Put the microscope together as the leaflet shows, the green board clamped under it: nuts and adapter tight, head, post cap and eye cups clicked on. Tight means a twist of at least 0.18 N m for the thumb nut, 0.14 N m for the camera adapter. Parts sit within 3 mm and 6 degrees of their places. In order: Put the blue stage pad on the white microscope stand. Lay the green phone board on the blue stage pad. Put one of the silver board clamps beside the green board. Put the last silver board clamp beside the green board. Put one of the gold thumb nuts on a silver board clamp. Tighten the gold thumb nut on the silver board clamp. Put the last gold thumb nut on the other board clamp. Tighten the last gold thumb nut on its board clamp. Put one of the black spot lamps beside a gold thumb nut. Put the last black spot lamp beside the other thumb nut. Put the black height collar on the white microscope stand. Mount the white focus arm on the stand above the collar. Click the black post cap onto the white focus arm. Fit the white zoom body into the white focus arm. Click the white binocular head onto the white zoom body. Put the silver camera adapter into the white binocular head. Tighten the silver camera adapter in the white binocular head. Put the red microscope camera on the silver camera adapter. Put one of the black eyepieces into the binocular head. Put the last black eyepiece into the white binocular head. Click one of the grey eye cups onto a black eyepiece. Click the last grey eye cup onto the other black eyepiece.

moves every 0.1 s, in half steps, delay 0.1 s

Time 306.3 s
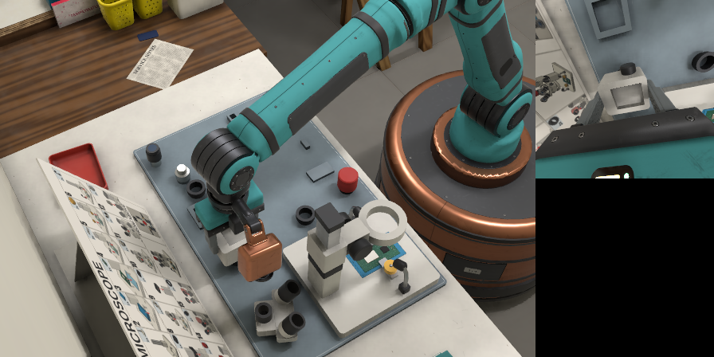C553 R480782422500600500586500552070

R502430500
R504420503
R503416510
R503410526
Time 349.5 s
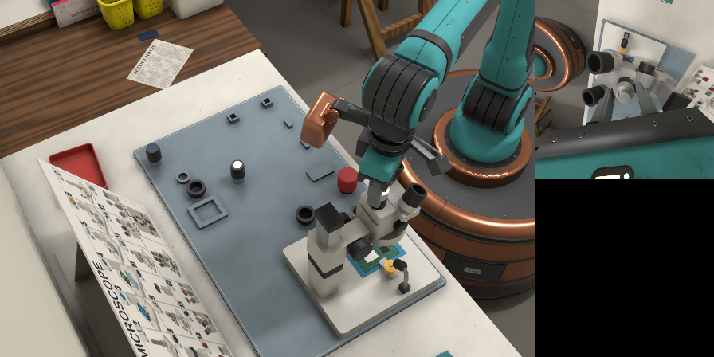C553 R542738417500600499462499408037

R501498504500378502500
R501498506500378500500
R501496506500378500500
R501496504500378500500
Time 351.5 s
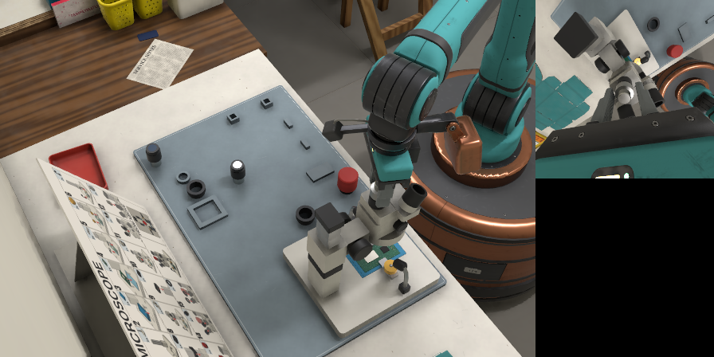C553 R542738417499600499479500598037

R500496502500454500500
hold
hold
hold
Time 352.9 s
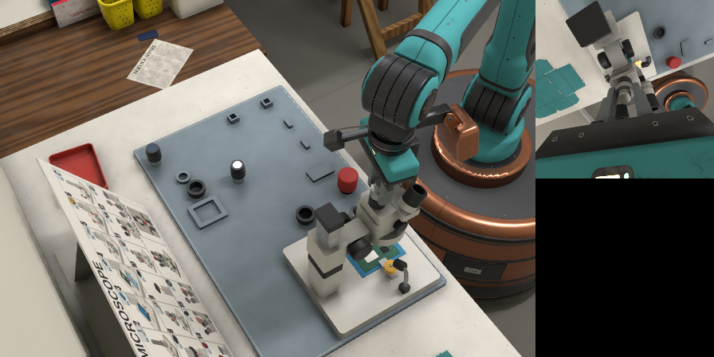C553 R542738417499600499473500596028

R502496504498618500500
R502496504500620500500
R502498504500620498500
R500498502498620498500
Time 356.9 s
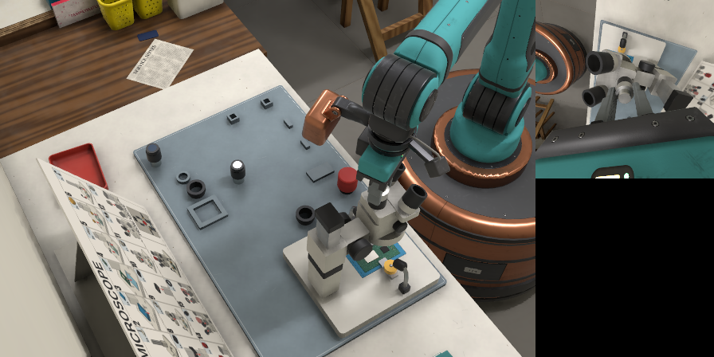C553 R542738417499600499448499414028

R501500504498580500500
hold
R500500502500512500500
hold
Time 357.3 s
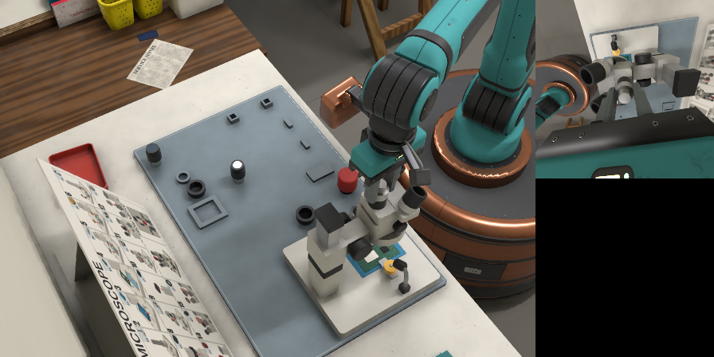C553 R542738417499600499420499441028

hold
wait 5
R501500504500544500500
R501500504500582498500
R501500504500580498500
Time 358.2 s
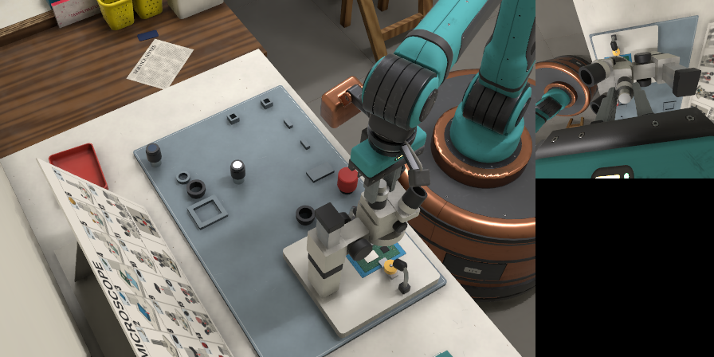C553 R542738417499600499417499445028

hold
R502500504500512500500
hold
hold
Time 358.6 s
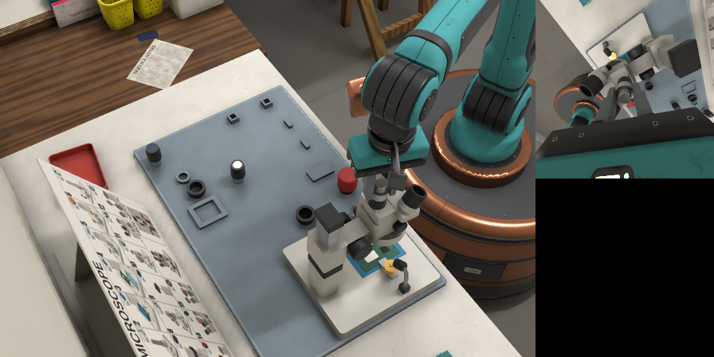C553 R542738417499600499403499477028

hold
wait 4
R501500504500540500500
R501500504500574498500
R501500504500572498500
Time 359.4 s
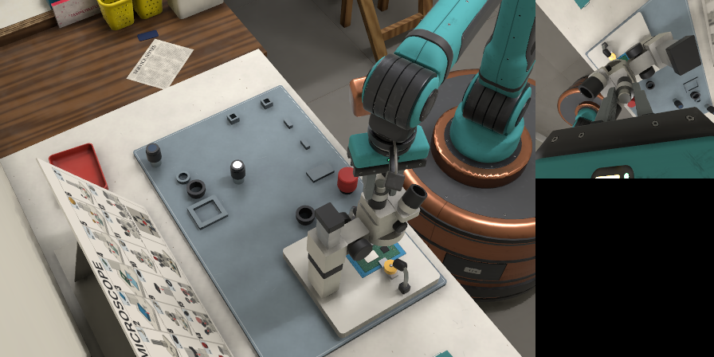C553 R542738417499600499401499489028

R501500504500540500500
hold
R501500504500502500500
hold
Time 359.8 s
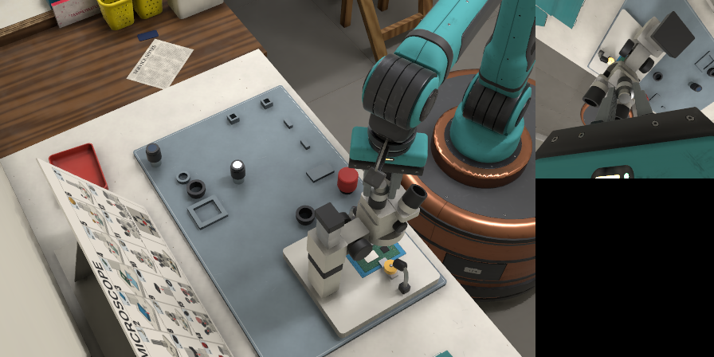C553 R542738417499600499401499514028

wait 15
R502498502500500500514
R502496502500494500510
R502496502500470500500
R501496504500438500500
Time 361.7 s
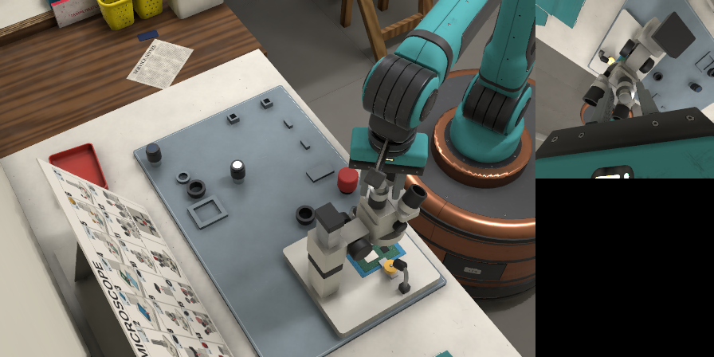C553 R542738417499600499401499512038

R501498504502408500500
R501498504502388502500
R502498502500378502500
R501498504500376502500
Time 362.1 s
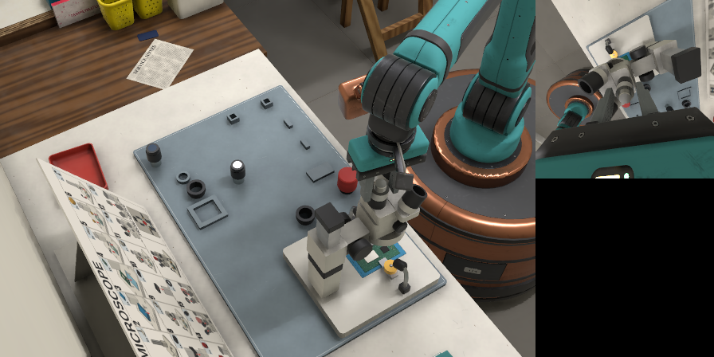C553 R542739417499600499409499458038

R501496504500376500500
R501496504500376502500
R500496502500374502500
R500498502500374502500
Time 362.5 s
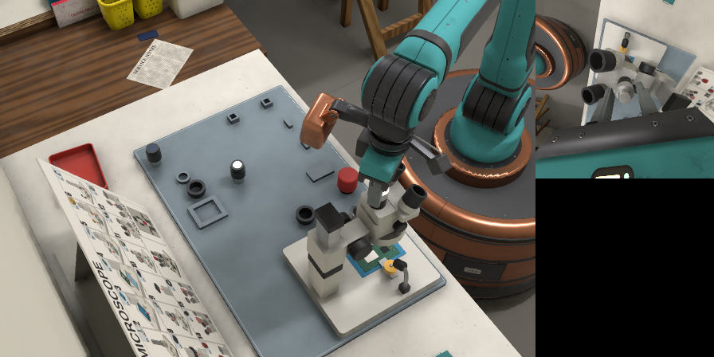C553 R542738417500600499464499407038

R500498502500374502500
R500498502500376500500
R502496504500376500500
R502496504500376500500
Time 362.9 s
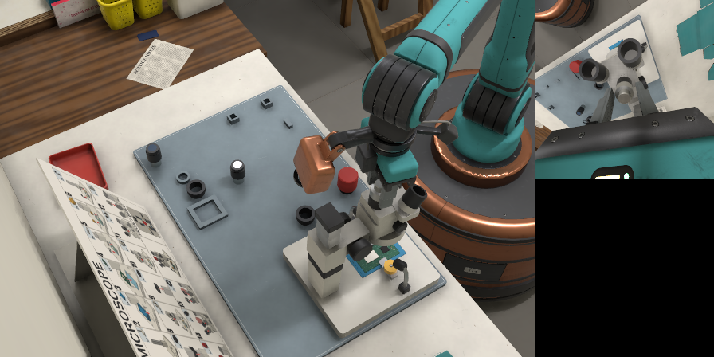C553 R542738417500600500539500408038

R502496504500374502500
R502496504500378502500
R501496504500396502500
R500496502500420500500
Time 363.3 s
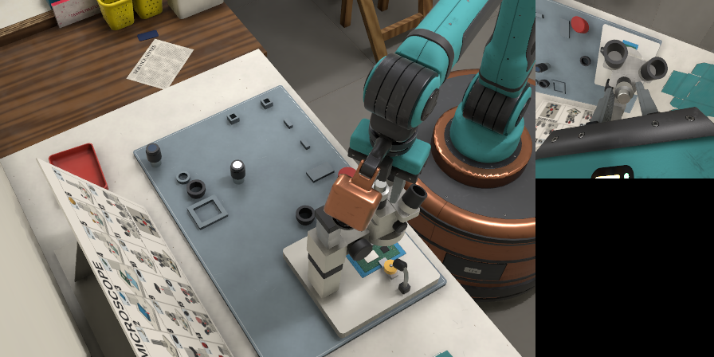C553 R542738417499600500591501460038

R498498502500454500500
hold
R501498504500496500500
hold
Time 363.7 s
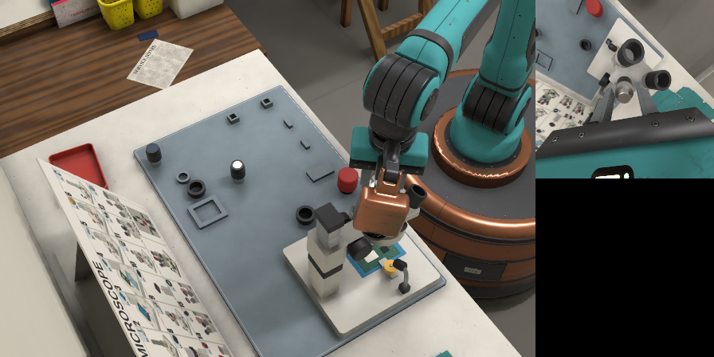C553 R542738417499600500599501487038

hold
R500496502500500500462
hold
hold
hold
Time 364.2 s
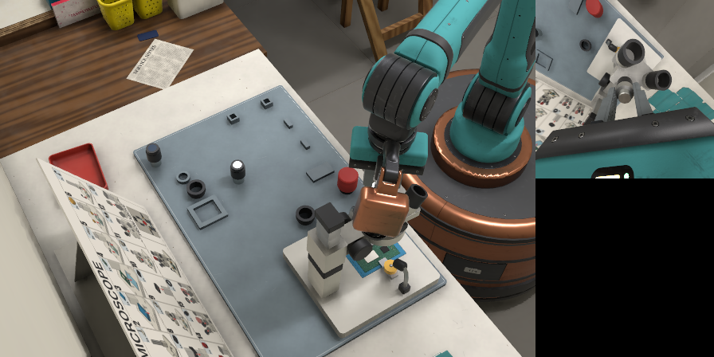C553 R542738417499600500599501487028

hold
R502500502
R502502502
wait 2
R500502502500540500500
R500502502498572498500
R500502502498570498500
hold
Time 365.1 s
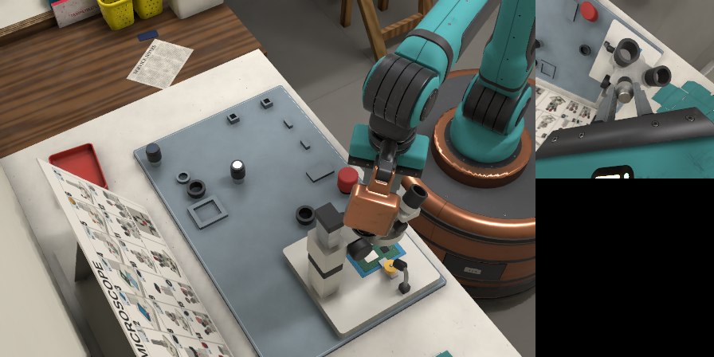C553 R542738417499600500595501469028

R500502502500510500500
R500502502500502500500
hold
hold
hold
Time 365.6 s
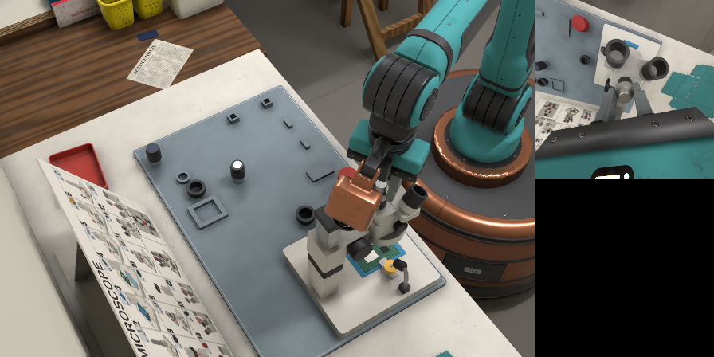C553 R542738417499600500589500454028

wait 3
R500502502500540500500
R500504502500572500500
R500504502500570500500
hold
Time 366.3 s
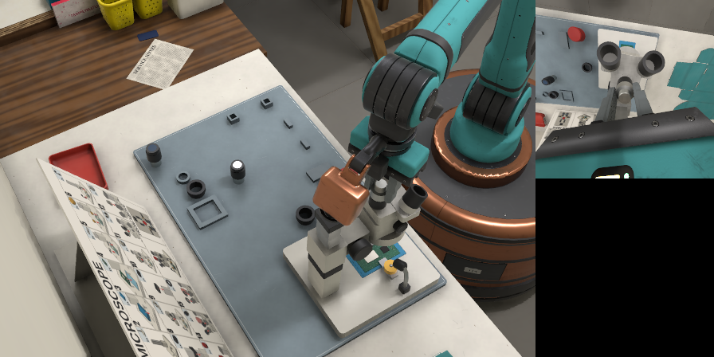C553 R542738417499600500574500433028

hold
R500504502500502500500
hold
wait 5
R498502502500540500500
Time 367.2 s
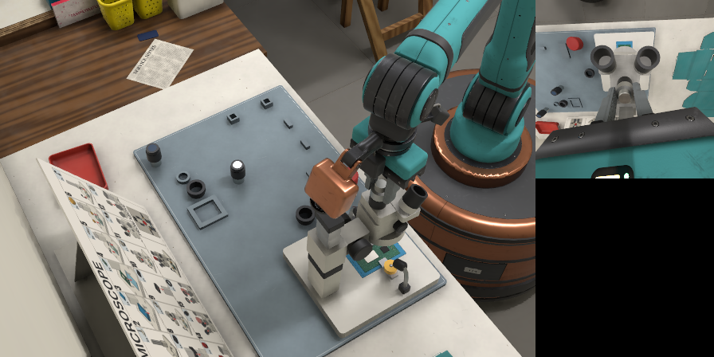C553 R542738417499600500567500426028

R498502502500572500500
R498502502498570500500
hold
hold
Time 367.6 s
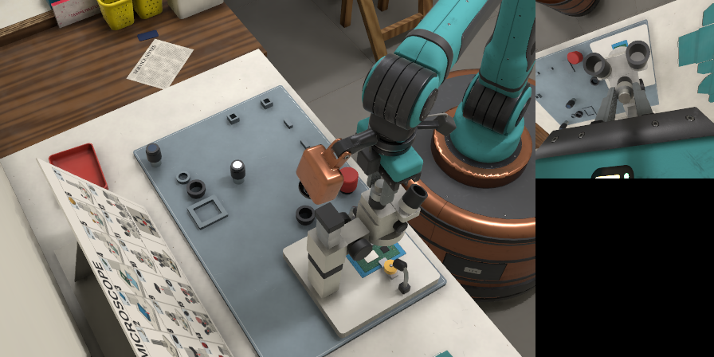C553 R542738417500600499542500409028

R498502502500502500500
hold
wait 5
R500502502500540500500
R500502502500572500500
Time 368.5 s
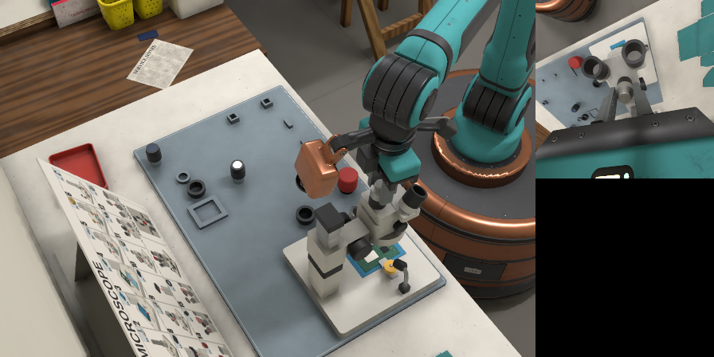C553 R542738417500600499538500407028

R500502502500570500500
hold
hold
R499502504500502500500
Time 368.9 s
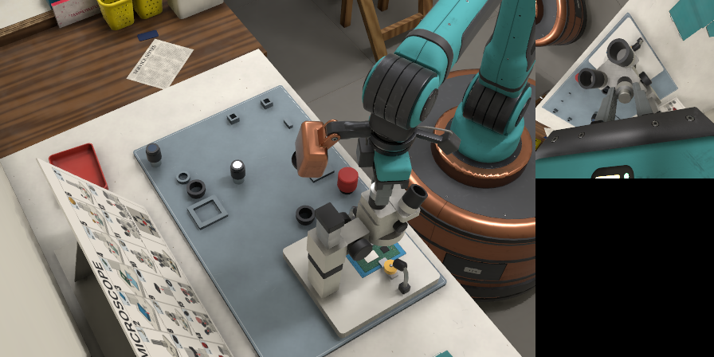C553 R542738417500600499505499400028

hold
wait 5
R499502504500540500500
R499502504500572500500
R499502504500570500500
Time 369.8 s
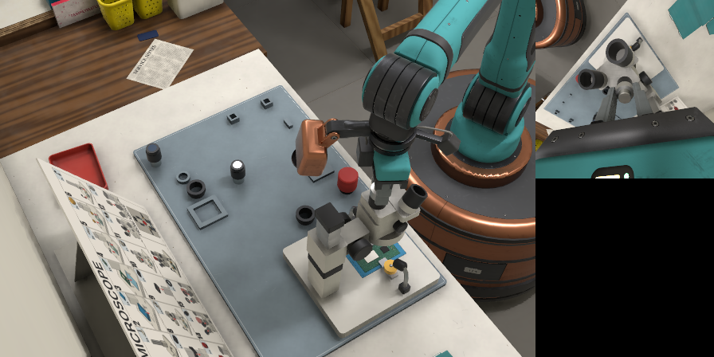C553 R542738417500600499500499400028

hold
hold
hold
hold
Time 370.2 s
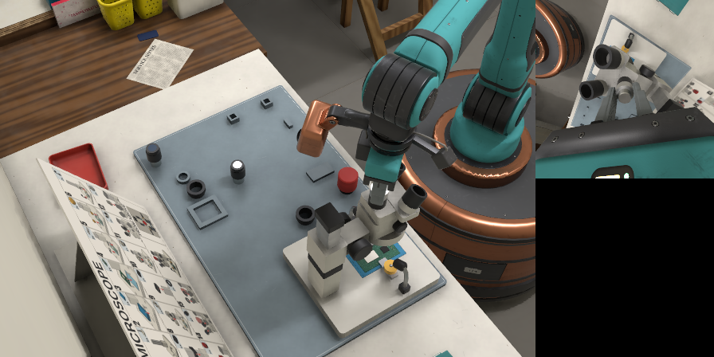C553 R542738417499600499470499405028

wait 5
R501502504500528500500
R500502502500550500500
R500502502500550500500
hold
hold
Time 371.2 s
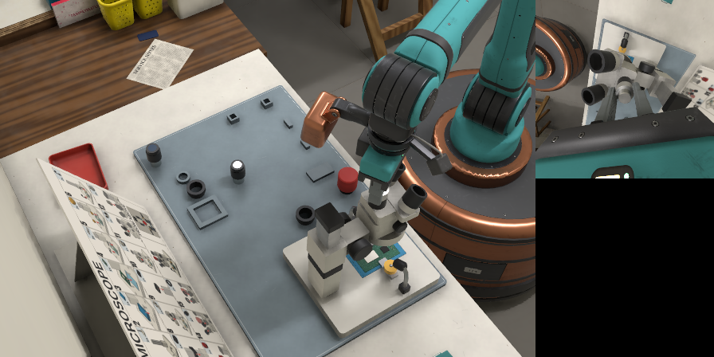C553 R542738417499600499450499413028

hold
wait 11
R501502504500528500500
R500500502500550500500
R500500502500548500500
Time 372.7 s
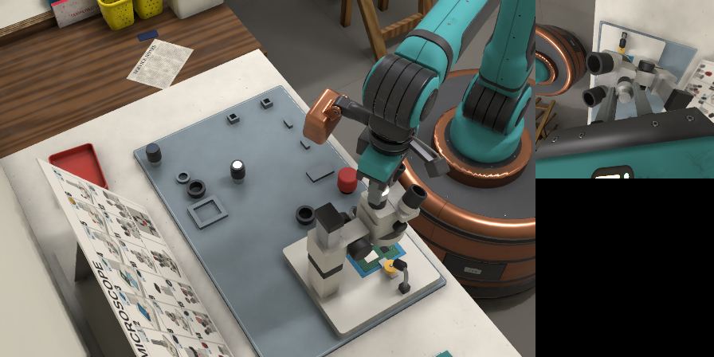C553 R542738417499600499445499417028

R500500502500526500500
hold
hold
hold
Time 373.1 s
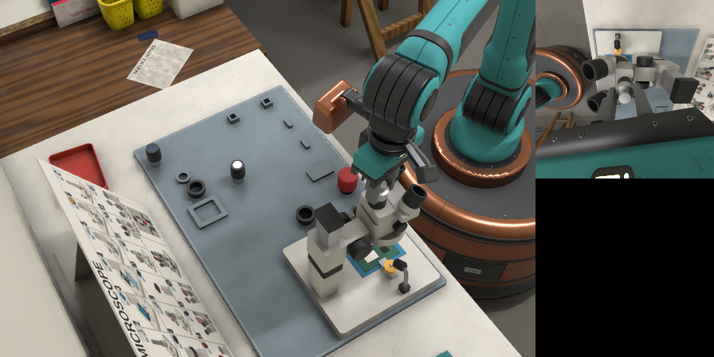C553 R542738417499600499429499430028

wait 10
R500502502500534500500
R500502502500562498500
R500502502500560498500
hold
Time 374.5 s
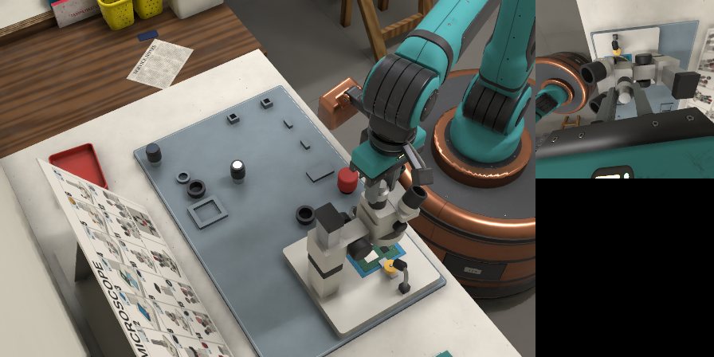C553 R542738417499600499418499442028

hold
R500502502500502500500
hold
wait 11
R500502502500532500500
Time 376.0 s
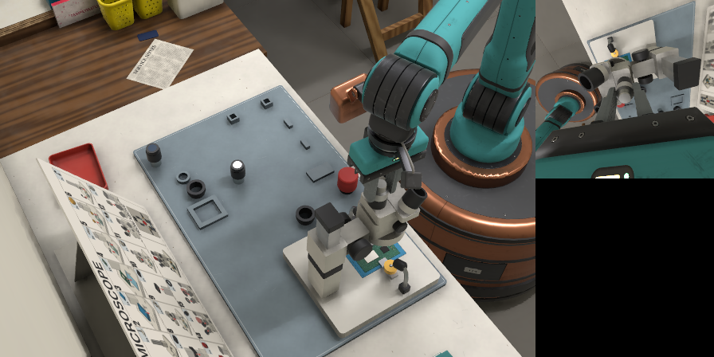C553 R542738417499600499411499454028

R501502504500560500500
R501502504500558498500
R501502504500532498500
R501502504500510500500
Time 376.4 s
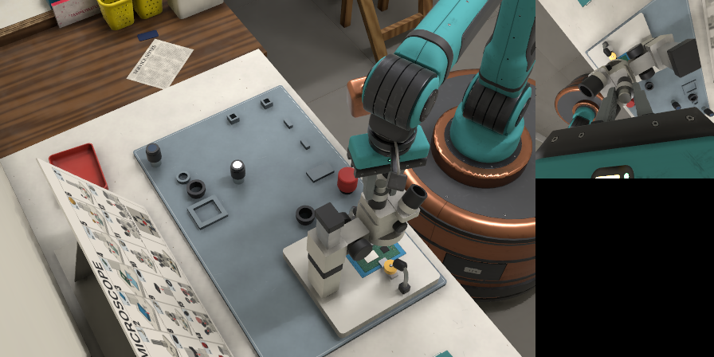C553 R542738417499600499402499480028

hold
hold
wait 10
R501502504500534498500
R502502504500560498500
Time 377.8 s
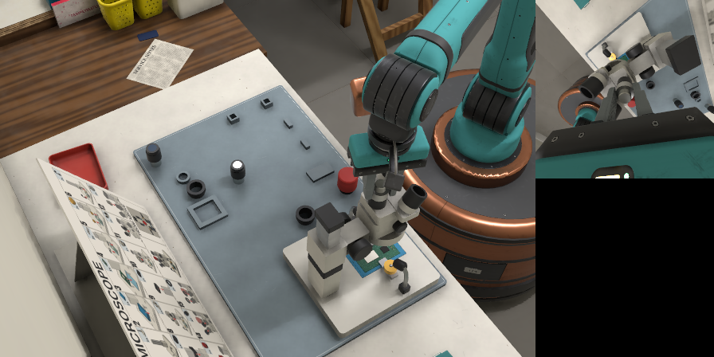C553 R542738417499600499402499482028

R502502504500560500500
hold
hold
hold
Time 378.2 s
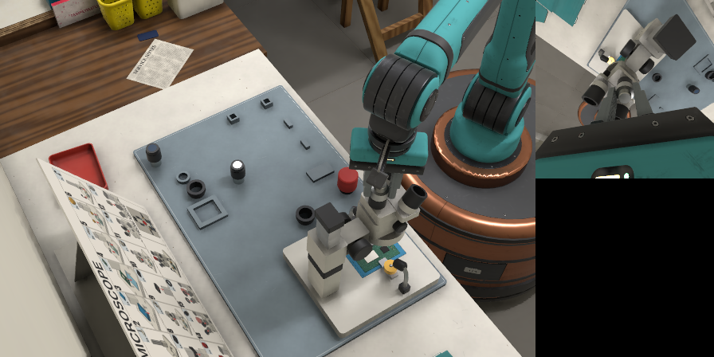C553 R542738417499600499401499511028

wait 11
R501500504500500498515
R501498504500496498510
R501498504500472500500
R502496504500440500500
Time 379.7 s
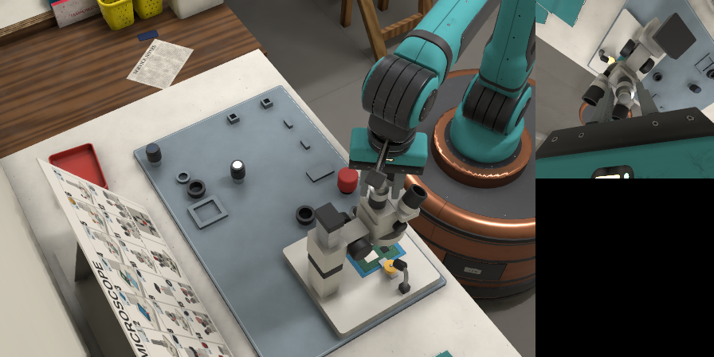C553 R542739417499600499401499511038

R502496504500408502500
R502496504500388502500
R500498502500378502500
R500498502502374502500
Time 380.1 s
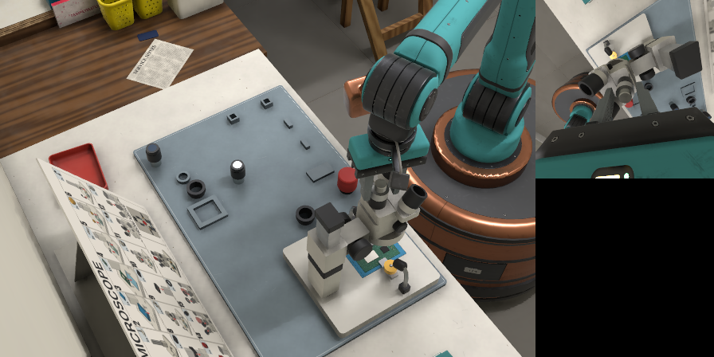C553 R543738417499600499406499465038

R500498502502374502500
R500496502500376502500
R501496504500376500500
R501496504500376500500
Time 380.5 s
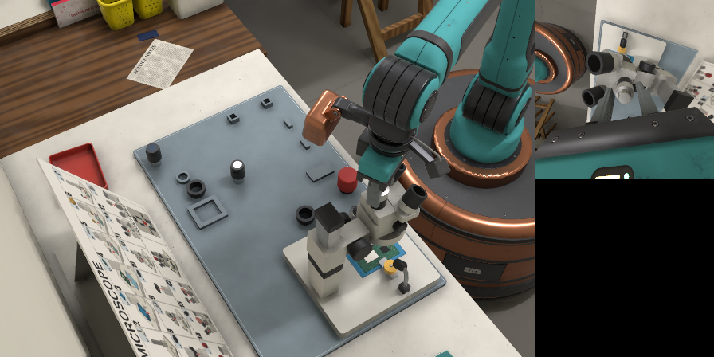C553 R542739417499600500457499410038

R502498502500374500500
R502496502500374502500
R502496502500376502500
R501496504500376502500
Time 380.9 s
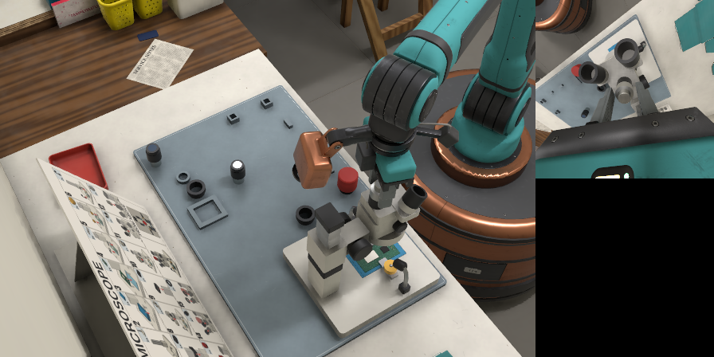C553 R542739417500600500532500405038

R501498504500376500500
R499498504500378500500
R500498502500396500500
R500498502500420500500
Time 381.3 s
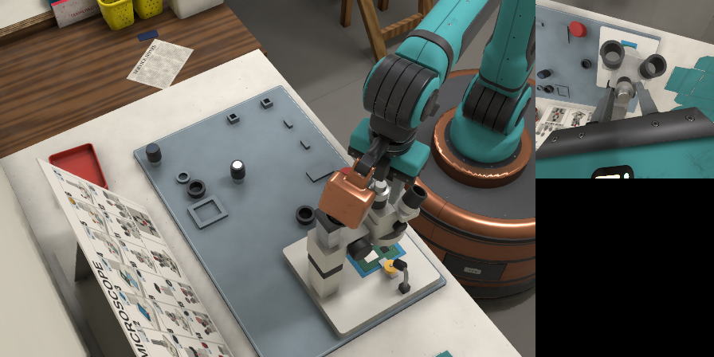C553 R542738417499600500588501453038

R500498502500454500500
hold
R500498502500496500500
hold
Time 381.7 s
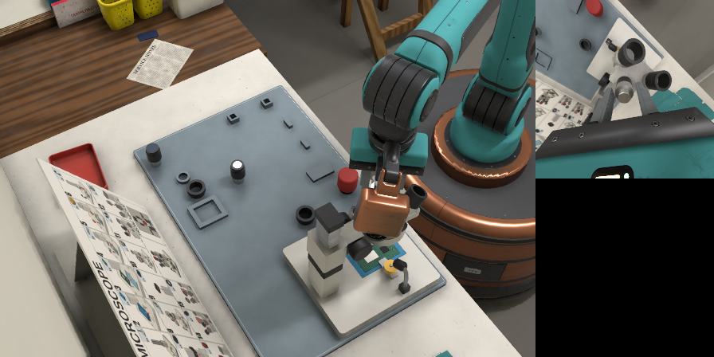C553 R542739417499600500599501488038

hold
R501496504500500500462
hold
hold
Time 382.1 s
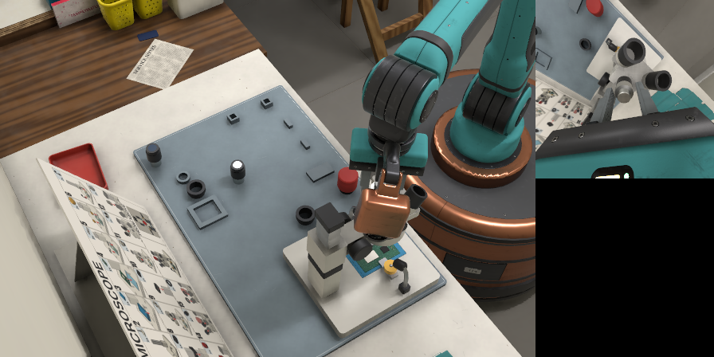C553 R542739417499600500599501488030

hold
R502498504
R502500504
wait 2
R501500504500538500500
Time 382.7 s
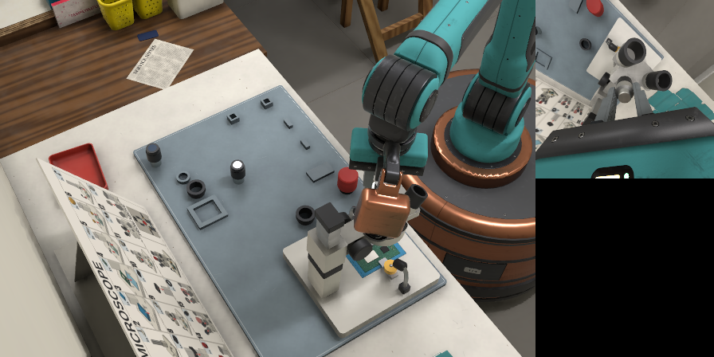C553 R542739417499600500599501488028

R501500504498572500500
R501500504498570500500
hold
R501500504500510500500
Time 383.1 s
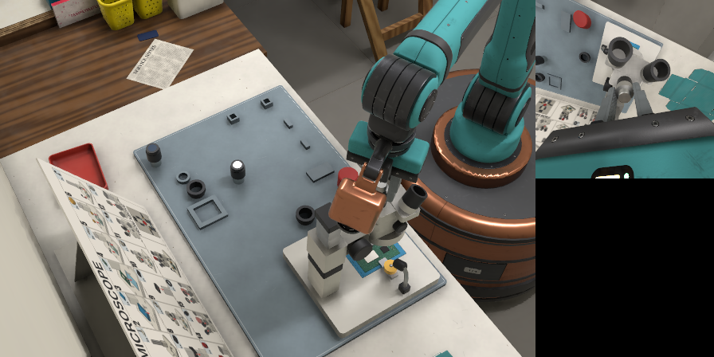C553 R542739417499600500590501457028

hold
hold
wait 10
R502500504500540500500
R502500504500572500500
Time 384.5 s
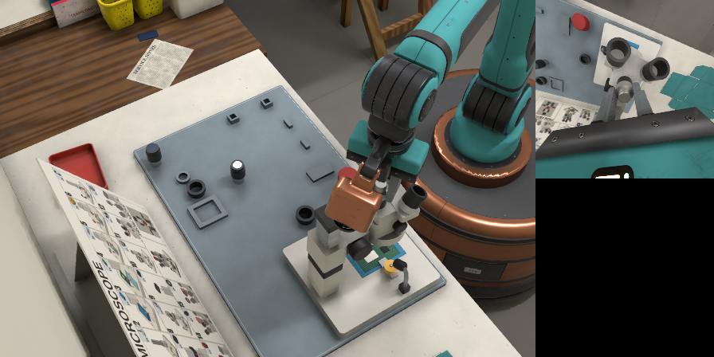C553 R542739417499600500589500455028

R502500504500570500500
R502500504500538500500
hold
hold
